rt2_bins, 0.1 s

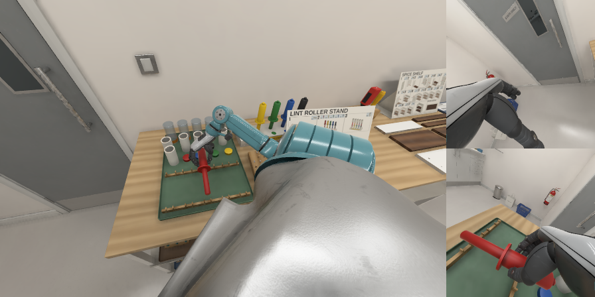R 366 -366 116, -18 17 -97, 73 68 -2, 30, tips 15 24 124, 22 68 126, 4 69 125. L 458 334 529, 0 0 -100, -100 0 0, 96, tips 15 12 123, 21 -106 124, 4 -106 125. Base. Head -58 46. Camera 78 -68 618, 37 -59 -72, -85 -53 0

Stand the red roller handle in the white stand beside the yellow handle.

0 129 121 142 116 119 126 215 128 128 128 128 128 128 128 128 128 128 128 128 128 128 128 0 128 128 128 128 128 128 128 128 128 128 128 128 128 128
